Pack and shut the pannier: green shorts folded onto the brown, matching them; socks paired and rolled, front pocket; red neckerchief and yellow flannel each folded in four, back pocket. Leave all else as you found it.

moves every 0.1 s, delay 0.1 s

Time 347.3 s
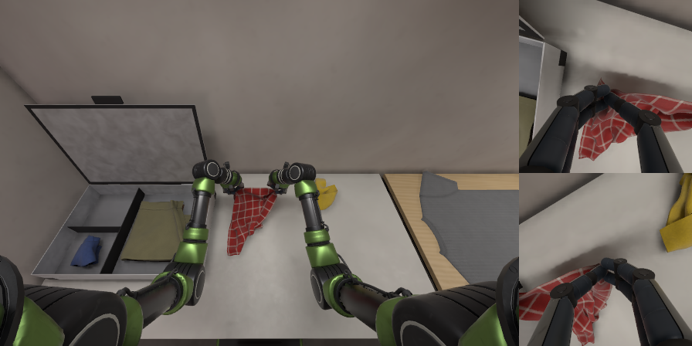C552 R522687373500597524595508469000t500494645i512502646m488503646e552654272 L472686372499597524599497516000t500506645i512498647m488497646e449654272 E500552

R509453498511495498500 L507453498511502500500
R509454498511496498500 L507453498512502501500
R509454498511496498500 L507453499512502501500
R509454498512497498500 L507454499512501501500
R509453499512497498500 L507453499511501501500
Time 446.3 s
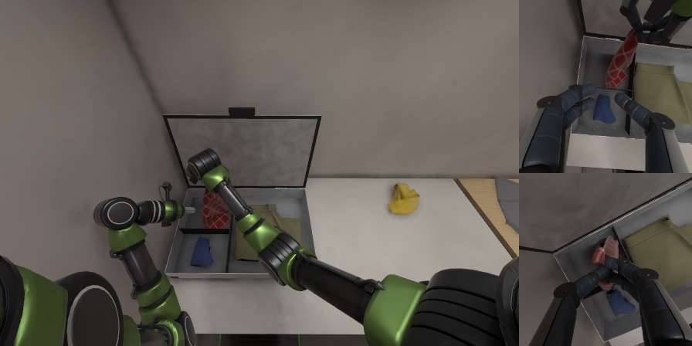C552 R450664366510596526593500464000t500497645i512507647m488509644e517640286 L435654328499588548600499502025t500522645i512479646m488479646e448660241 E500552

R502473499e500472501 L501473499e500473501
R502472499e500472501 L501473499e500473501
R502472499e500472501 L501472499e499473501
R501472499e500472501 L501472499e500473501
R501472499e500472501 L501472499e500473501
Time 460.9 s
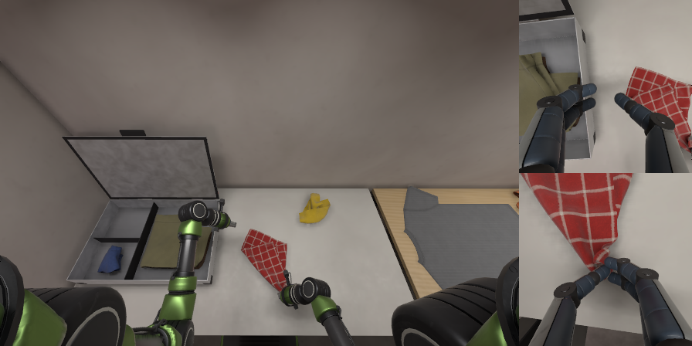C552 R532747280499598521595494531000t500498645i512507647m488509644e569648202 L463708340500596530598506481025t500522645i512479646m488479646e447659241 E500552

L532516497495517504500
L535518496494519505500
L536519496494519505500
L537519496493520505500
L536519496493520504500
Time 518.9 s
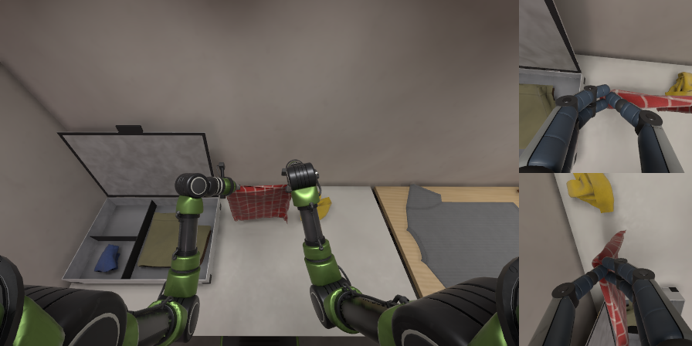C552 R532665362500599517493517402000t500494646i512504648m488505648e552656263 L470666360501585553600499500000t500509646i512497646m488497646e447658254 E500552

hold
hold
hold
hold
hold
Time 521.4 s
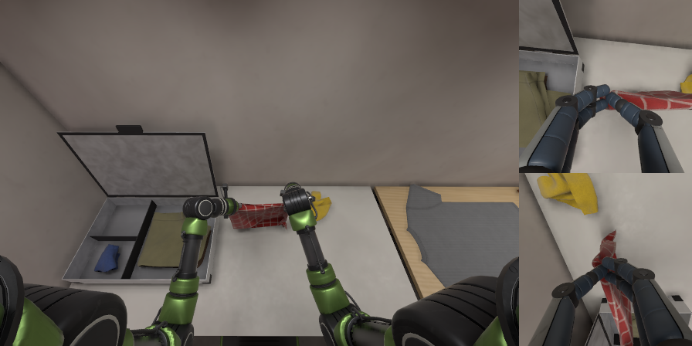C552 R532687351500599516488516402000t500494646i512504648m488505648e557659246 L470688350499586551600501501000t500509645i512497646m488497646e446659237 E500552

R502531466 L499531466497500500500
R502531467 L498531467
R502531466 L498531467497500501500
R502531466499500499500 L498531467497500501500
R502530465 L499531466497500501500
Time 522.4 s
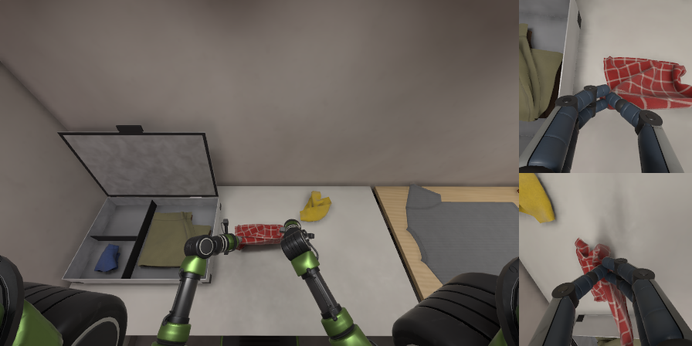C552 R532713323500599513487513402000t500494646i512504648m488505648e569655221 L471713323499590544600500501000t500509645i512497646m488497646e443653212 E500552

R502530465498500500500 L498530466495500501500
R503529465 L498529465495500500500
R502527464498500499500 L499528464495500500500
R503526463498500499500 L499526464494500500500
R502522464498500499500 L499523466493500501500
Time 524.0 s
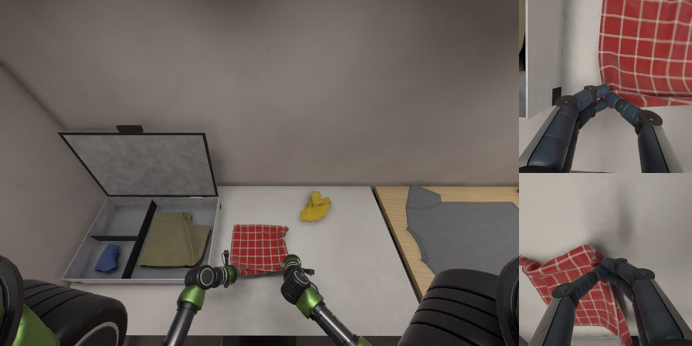C552 R532731298500600509487509401000t500494646i512504648m488505648e584650214 L471732297499596530600500501000t500509645i512497646m488497646e439648201 E500552

R505486512 L502485512
R506478518 L504478518502500501500
R507472523501501500500 L506472523503500501500
R508468526 L508468526504500500500
R509465529502500499500 L509465528504500500500
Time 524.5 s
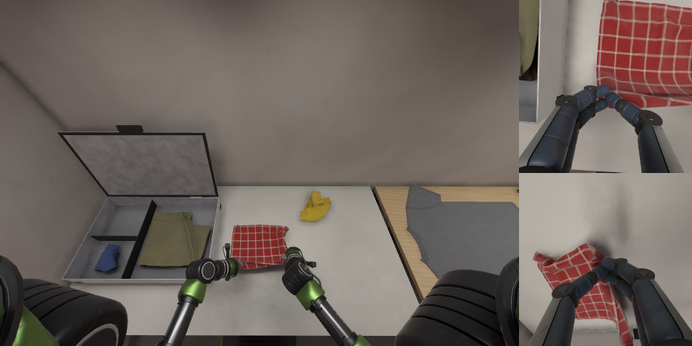C552 R534722305499600509487509401000t500494646i512504648m488505648e579650212 L473722304499595533600501501000t500509645i512497646m488497646e438650204 E500552

R510464530 L510464530504500500500
R511463531502500499500 L510464530504500501500
R512464530501502500500 L511465531505500501500
R512464531501502500500 L512465531505500501500
R513465531501503500500 L512465531505500500500
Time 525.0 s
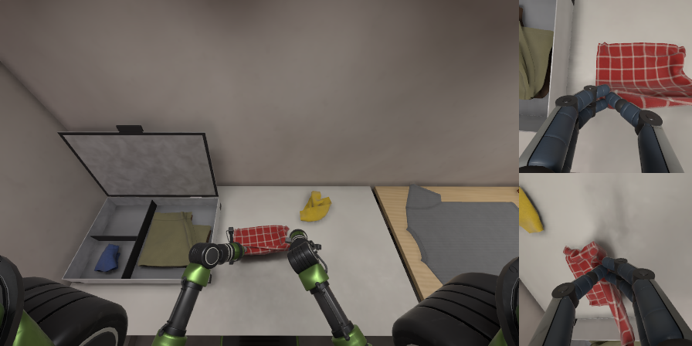C552 R538708317500599511486511402000t500494646i512504648m488505648e570653215 L477708317499592539600501501000t500508645i512497646m488497646e438653212 E500552

R514465532502503500500 L513465531505500500500
R515465531502503500500 L513465531505500500500
R516465531502503500500 L514466531505500500500
R516465531502503500500 L514466531505500500500
R516465531502503500500 L515466531505500500500
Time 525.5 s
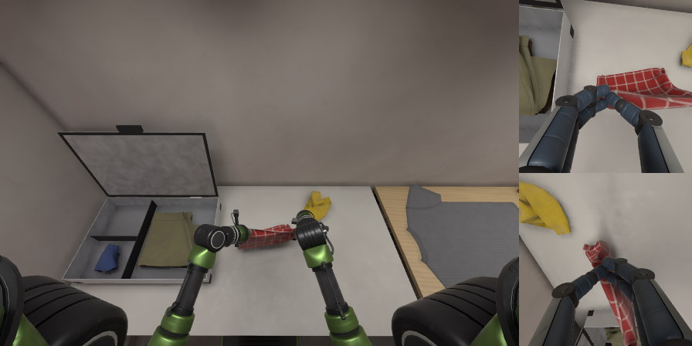C552 R543695329499599513483513402000t500494646i512504648m488505648e564656222 L482695328499590544600501501000t500509645i512497646m488497646e440656220 E500552

R516465530501503499500 L516466531505500501500
R517465530501503499500 L516466530504500501500
R518465530501503500500 L517465530504500500500
R518466528501503500500 L516467528504500500500
R517469525 L515469525
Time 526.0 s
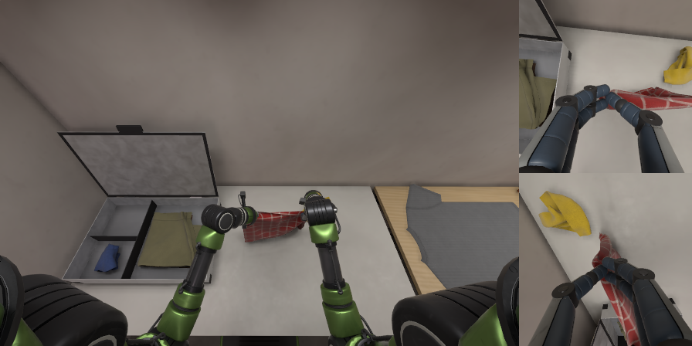C552 R549681342500599515479515403000t500494646i512504648m488505648e559658235 L489681341499587550600501501000t500508645i512497646m488497646e444658234 E500552

R514473520501502500500 L513474521503500501500
R511479515 L510480516
R508485510 L507487510
L503493505501500500500
L501497501
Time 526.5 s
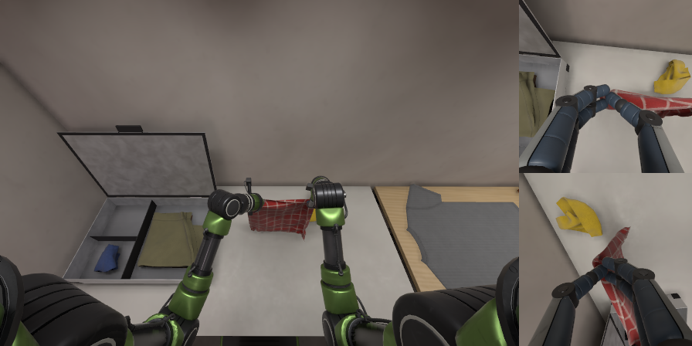C552 R554672349500599516477515404000t500494646i512504648m488505648e557659246 L493672349498585552600501501000t500509645i512497646m488497646e447659245 E500552

hold
hold
hold
hold
hold
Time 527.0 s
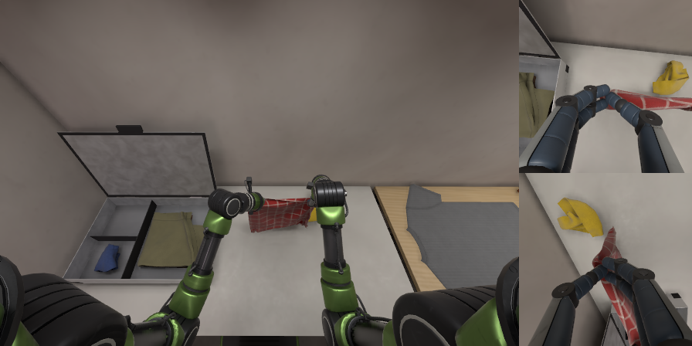C552 R554671350500599516477515404000t500494646i512504648m488505648e557659248 L494671349499585553600501501000t500508645i512497646m488497646e448659246 E500552

hold
hold
hold
R499507499 L498506499
R498514499501500499500 L496513499
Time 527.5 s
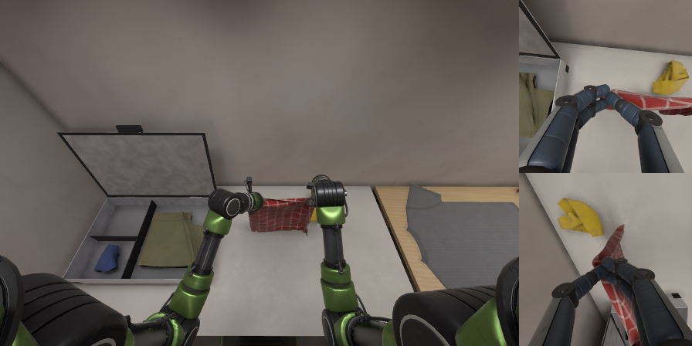C552 R554671350500599516477515404000t500494646i512504648m488505648e557659248 L494671349499585553600501501000t500508645i512497646m488497646e448659246 E500552

R495522498501499499500 L494521499500500500500
R492527497501497499500 L491527497
R488529492501495499500 L487530492499500500500
R484530486500492499500 L483530485498500500500
R481529478500491498500 L479529478498500500500
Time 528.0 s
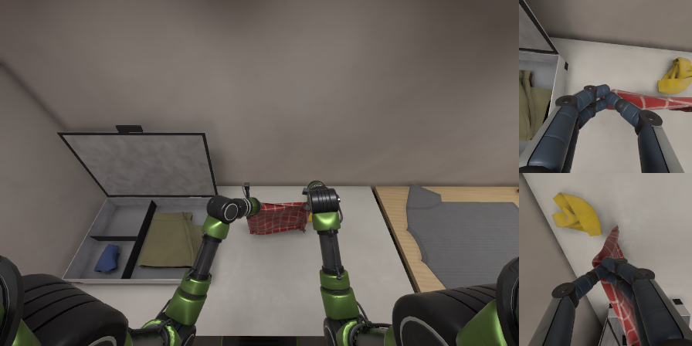C552 R551680349500599517481516403000t500494646i512504648m488505648e557659243 L491680348499585553600500501000t500508645i512497646m488497646e446659241 E500552

R479529473500490498500 L478528473498500500500
R479529470500490498500 L477528471498500500500
R479529471499490499500 L478528472497500500500
R480529472499491499500 L480529473497500501500
R481529473499491499500 L481529474497500501500
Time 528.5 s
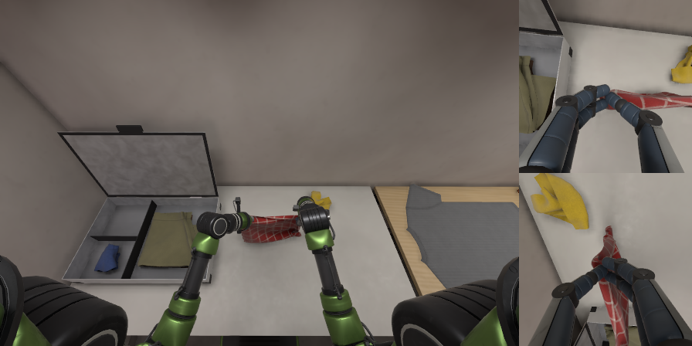C552 R543692339501599516495516401000t500494646i512504648m488505648e560658232 L482692338500587550600500501000t500508645i512497646m488497646e443658229 E500552

R482529473499491499500 L482529473497500501500
R483529472499491499500 L482528473
R484529472499491499500 L483528472498500500500
R484529471499492499500 L483528472497500500500
R484529471499493499500 L484528472497500500500
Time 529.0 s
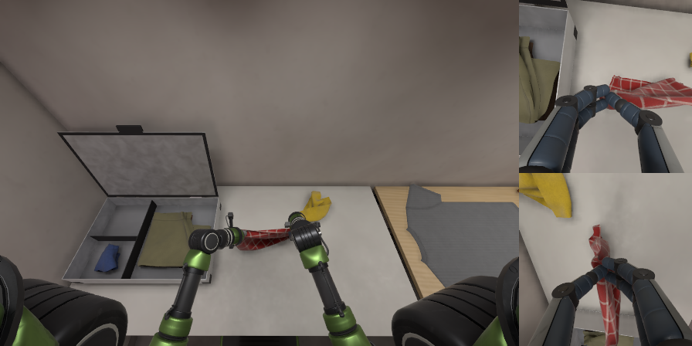C552 R536703329501599515508515401000t500494646i512504648m488505648e564656222 L475703327500589547600500501000t500508645i512497646m488497646e442655217 E500552

R484530471499493499500 L484528473496500500500
R485530471499494500500 L485528473
R486530471499494500500 L485529472496500501500
R487530470499494500500 L486528471496500501500
R488529469499494499500 L488527470496500500500
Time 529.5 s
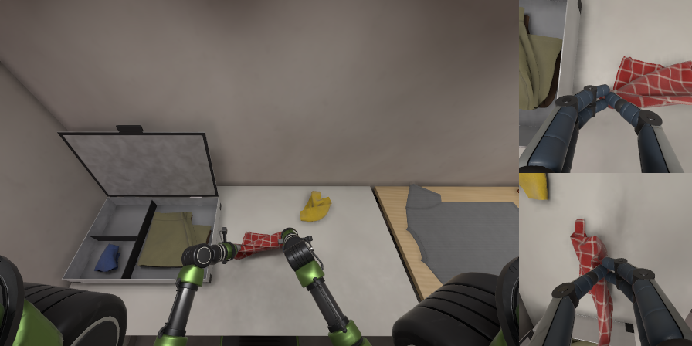C552 R529716317501599513518513402000t500494646i512504648m488505648e572653216 L469716315499591541600500501000t500508645i512497646m488497646e443651207 E500552

R490529468498496500500 L490526469495500500500
R492528467 L492526469494500500500
R494527466498499500500 L494525468494499500500
R495526465498499500500 L495524467493499500500
R497521466 L496520468494500500500
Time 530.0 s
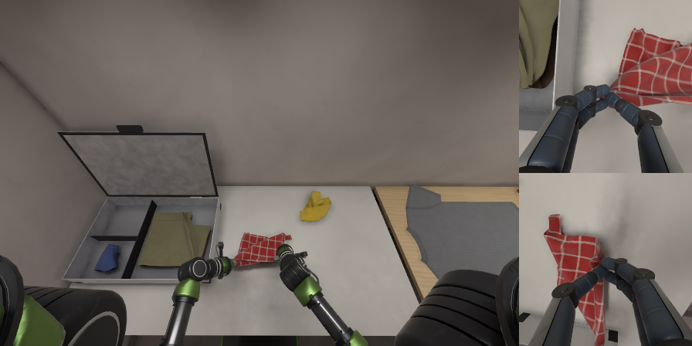C552 R526727304501599511521511403000t500494646i512504648m488505648e580651215 L465727302500594534600500501000t500508645i512497646m488497646e445648201 E500552

R499516468498500500500i500488494 L497515470494500501500
R500510474498500500500 L499509475495500500500
R500506480 L500505481496500500500
R500503488 L500502489
hold
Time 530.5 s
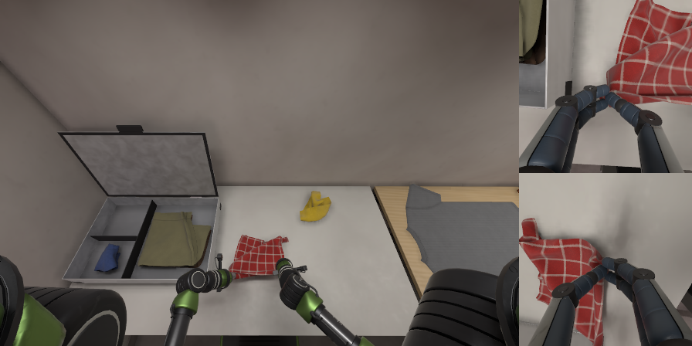C552 R526732294501600509521509403000t500494646i512504648m488505648e587649215 L465731293500596528600500501000t500508645i512497646m488497646e446646197 E500552

hold
hold
hold
hold
hold
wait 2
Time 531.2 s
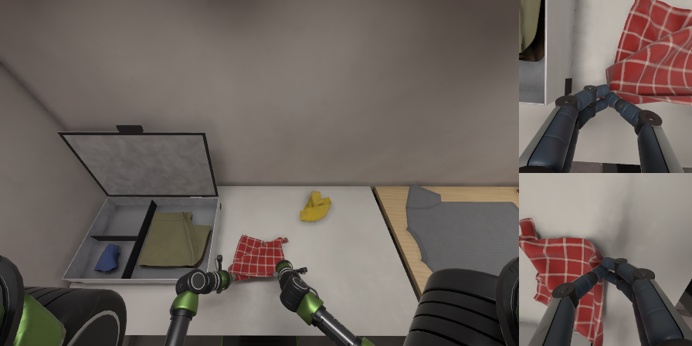C552 R526732293501600509522509403000t500494646i512504648m488505648e588649216 L465731292500596528600500501000t500508645i512497646m488497646e446646196 E500552

hold
hold
R501494503500501500500 L500495503
R502487507500502501500 L502488506502500501500
R503477512500503501500 L503479512504500501500
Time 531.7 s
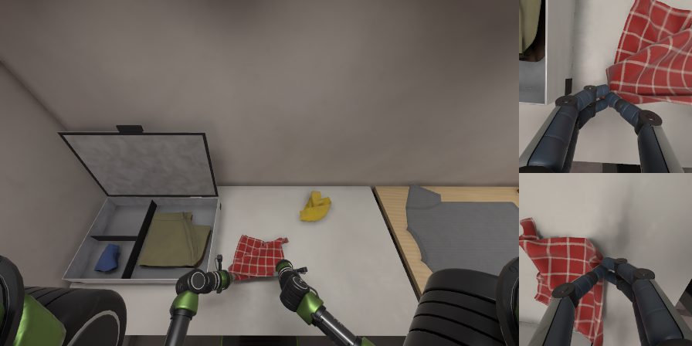C552 R526731293501600509521509403000t500494646i512504648m488505648e588649215 L465731292500596528600500501000t500508645i512497646m488497646e446646196 E500552

R505470515500504501500 L505472515505500500500
R506465518500505500500 L506466519506500500500
R506461520501506500500 L507462521507500500500
R506459522501506501500 L507460522507500500500
R507458522501507501500 L507460522507500500500
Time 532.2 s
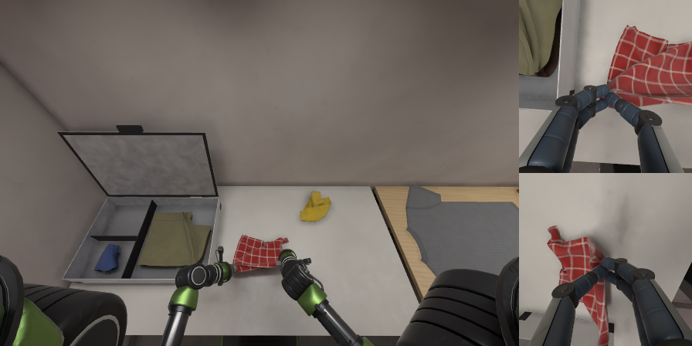C552 R528717301500600510514510401000t500494646i512504648m488505648e583649212 L468717300499593536600501501000t500508645i512497646m488497646e442646196 E500552

R508459523500507501500 L507460522507500500500
R508459523500508500500 L507460522507500500500
R508459524500509500500 L507459523507500500500
R508459524500509500500 L507459523507500500500
R508458524500509501500 L507459524507500500500
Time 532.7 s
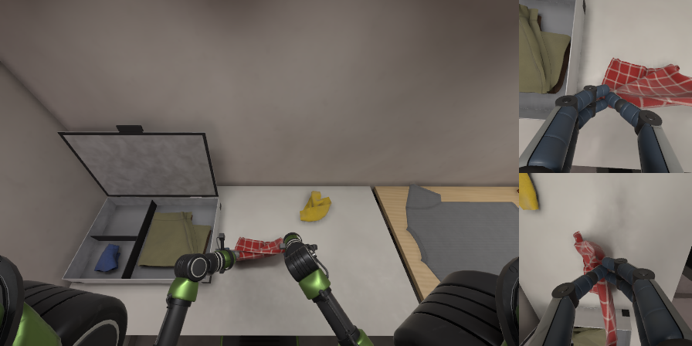C552 R531701310499600510504510401000t500494646i512504648m488505648e577651213 L470702309499590544600500501000t500508645i512497646m488497646e440647199 E500552

R508458523500509501500 L507459523507500500500
R508458522500509500500 L507459521506500500500
R507458521500509500500 L507458520506500500500
R507457519500509500500 L507457518506500500500
R507457518500509501500 L507457517506500500500
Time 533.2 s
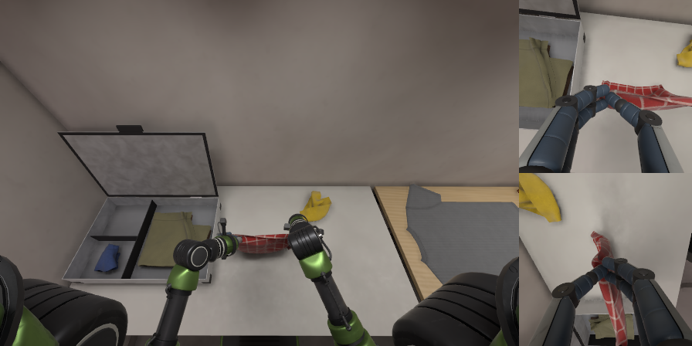C552 R534683320499600510490510401000t500494646i512504648m488505647e568656223 L474683319499585553600500501000t500508645i512497646m488497646e439651206 E500552

R507459515500509500500 L506460514505500500500
R506463512500508500500 L505464512504500500500
R505470509500506500500 L503471509504500501500
R504478506500505500500 L502478506
R502487503 L501486503
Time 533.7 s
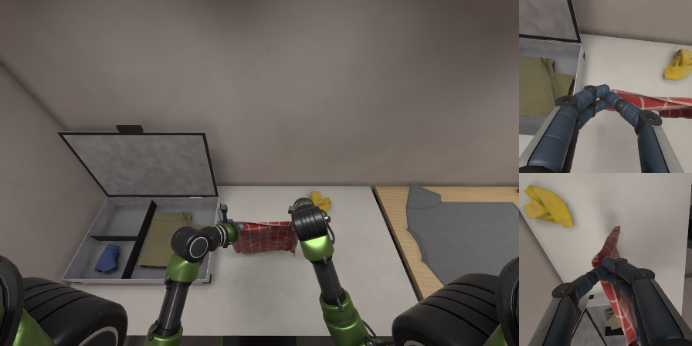C552 R536669324499600510480510402000t500494646i512504648m488505647e563658232 L476669323499582558600500501000t500508645i512497646m488497646e439653212 E500552

R501493501
hold
hold
hold
hold
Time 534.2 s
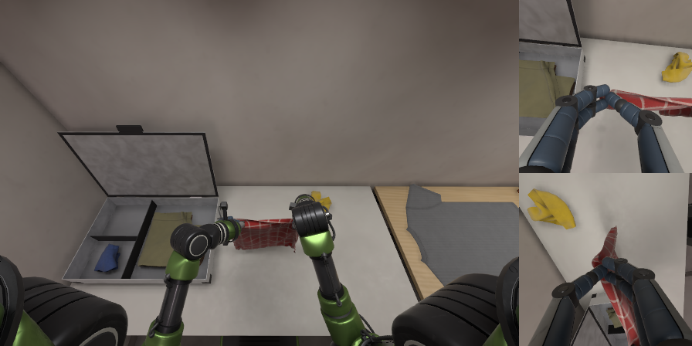C552 R536667325500600510478510403000t500494646i512504648m488505647e561658235 L476667324499581558600501501000t500508645i512497646m488497646e439654214 E500552

hold
hold
hold
hold
hold
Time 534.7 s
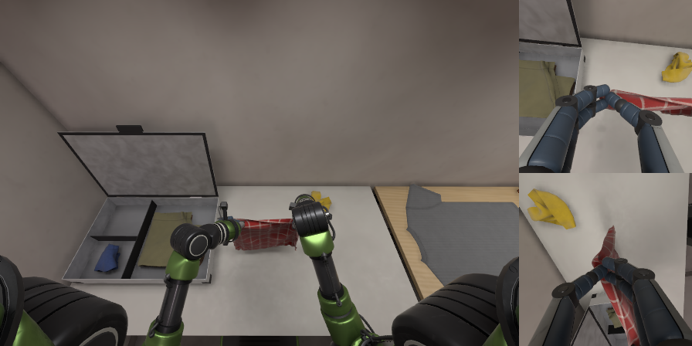C552 R536667325500600510478509403000t500494646i512504648m488505647e561658235 L476667324499581558600501501000t500508645i512497646m488497646e439654214 E500552

R500506502 L499506502499500500500
R500512506 L499511506
R500519511 L499518511497500500500
R500524515501499500500 L499523515496500500500
R500528519 L499528519495500500500
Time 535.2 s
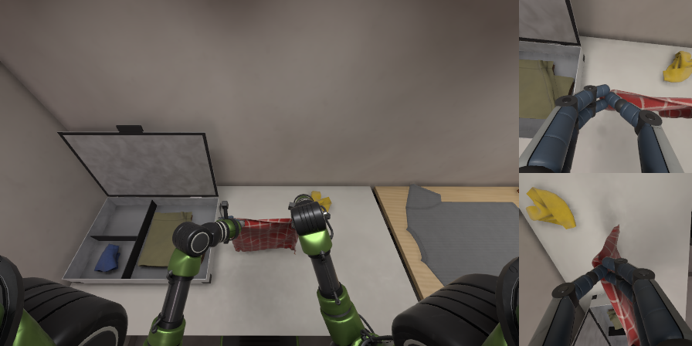C552 R536671328500600510479510403000t500494646i512504648m488505647e561658235 L476671327499583556600500501000t500508645i512497646m488497646e441655217 E500552

R500530523 L499530523495500500500
R500530526 L499530526495500500500
R500529528 L499529528495500500500
R501528529 L499528529495500500500
R500527529 L499527530496500500500
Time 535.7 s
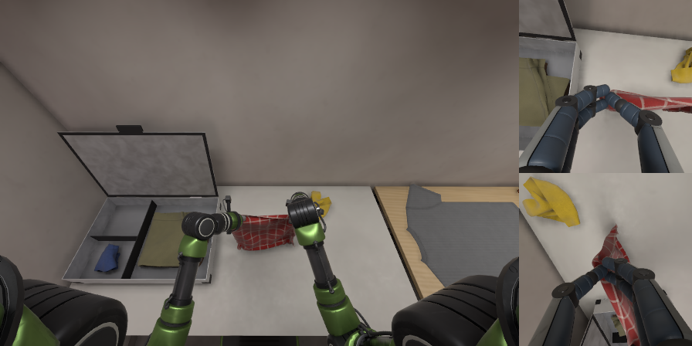C552 R536683339500599510479510403000t500494646i512504648m488505647e559659239 L476683338500586550600500501000t500508645i512497646m488497646e444657227 E500552

R500528529 L499527530496500500500
R500528529 L499528530496500500500
R500528529 L498528529496500500500
R500528529 L499527529496500500500
R500528529 L499527529497500500500
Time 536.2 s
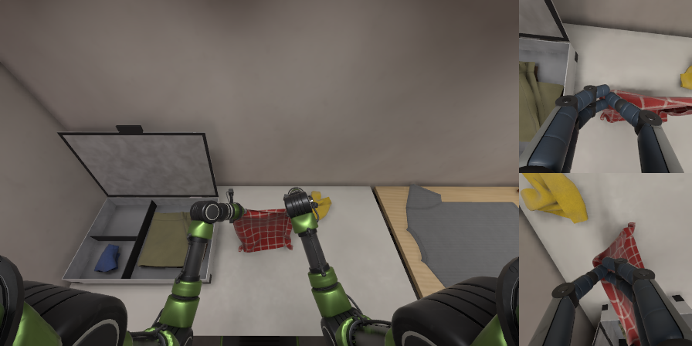C552 R535693350500599510479510403000t500494646i512504648m488505647e557659245 L476693349500589546600500501000t500508645i512497646m488497646e446659238 E500552

R500528529 L499527529497500500500
R500527529 L499528529497500500500
R500528528 L499528529497500500500
R501528528 L499528529497500500500
R501528528502500500500 L499527529497500500500
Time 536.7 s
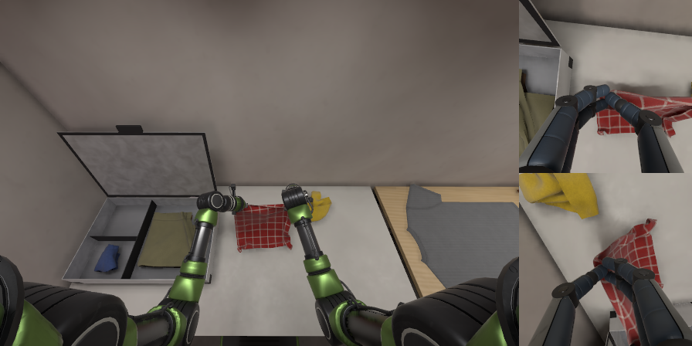C552 R535705363500599510479510403000t500494646i512504648m488505647e554658257 L475706362500591541600500501000t500508645i512497646m488497646e448658253 E500552

R500528528 L499527529
R500527528503500500500 L499527528498500500500
R500525526 L499526526
R500523523503500500500 L499523523498500500500
R500519517 L498518518
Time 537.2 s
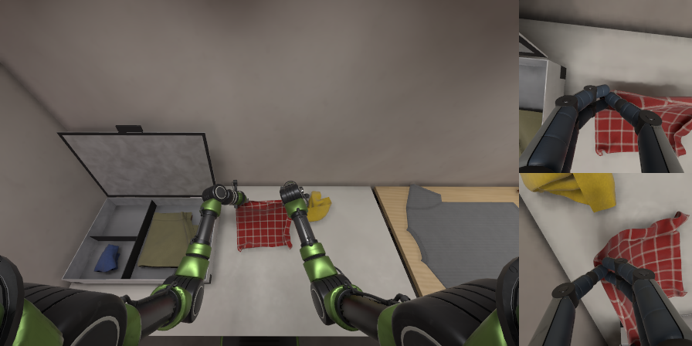C552 R535716374500599512479512403000t500494646i512504648m488505647e552656266 L475716374500592538600499501000t500508645i512497646m488497646e449656266 E500552

R500514512 L498513513
R500509506 L498508507
L499504502
hold
hold
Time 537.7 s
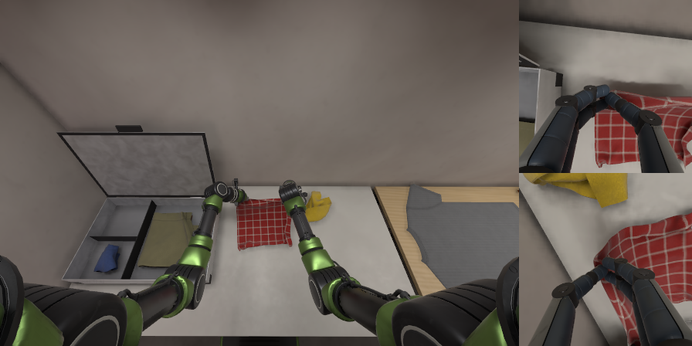C552 R535720378500599514479513403000t500494646i512504648m488505647e551655270 L475720377500593538600499501000t500508645i512497646m488497646e449654271 E500552

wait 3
R500500499
hold
Re500503501 Le500503501
hold
R501500498e500510499 Le500509500
Re500513499 L499499499e500512500
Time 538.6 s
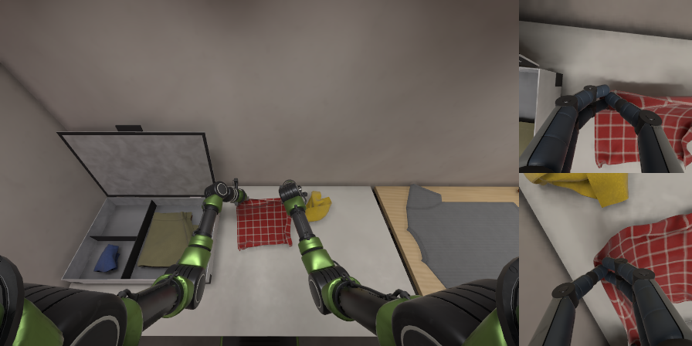C552 R535719378500599514479514403000t500494646i512504648m488505647e551655270 L475719377500593538600499501000t500508645i512497646m488497646e449655271 E500552

Re500517499 Le500517500
Re500519499 Le500518500
R500500498e500520499 Le500520500
Re500522500 Le500522500
Re500524500 Le500524500
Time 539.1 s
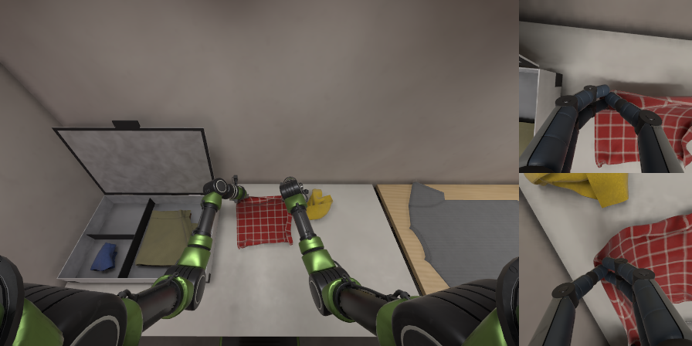C552 R535713378500599514479514403000t500494646i512504648m488505647e551655269 L475713377500593538600499501000t500508645i512497646m488497646e449655270 E500552

Re500526501 Le500526501
Re500527502 Le500527501
Re499527502 Le500527502
Re499527503 Le500527503
Re499527504 Le500527504
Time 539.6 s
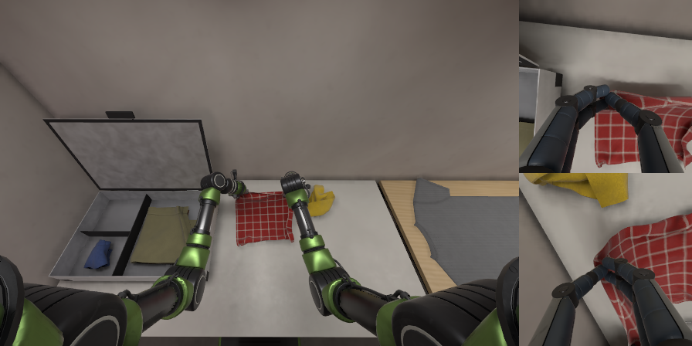C552 R535702378500599514479514403000t500494646i512504648m488505647e551655269 L475702377500593538600499501000t500508645i512497646m488497646e449655270 E500552

Re499527504 Le500527505
Re499527505 Le501526505
Re499526506 Le501526506
Re499526506 Le501526507
Re498526507 Le501526507
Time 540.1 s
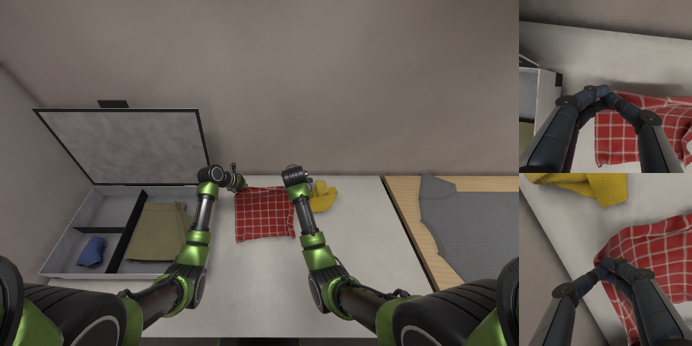C552 R535690378500599514479514403000t500494646i512504648m488505647e551656271 L475690377500593538600499501000t500508645i512497646m488498646e450655272 E500552

Re498526508 Le501525508
Re498523508 Le501523508
Re498521507 Le501521507
Re499518506 Le501517507
Re499515506 Le501515506
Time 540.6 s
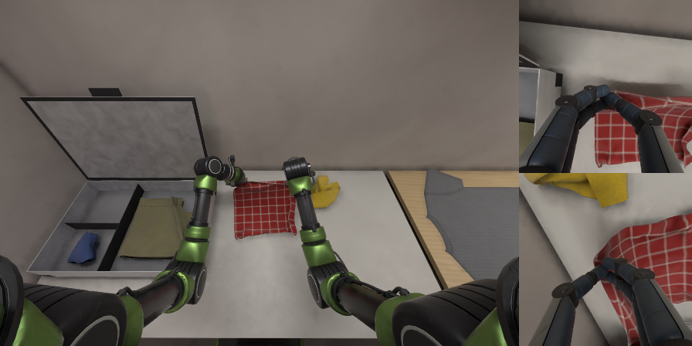C552 R535680378500599514479514403000t500494646i512504648m488505647e550654273 L475680377500593538600499501000t500508645i512497646m488498646e450653274 E500552

R500501499e499512505 L499500499e501512506
Re499509504 Le500509505
hold
L499501499
hold
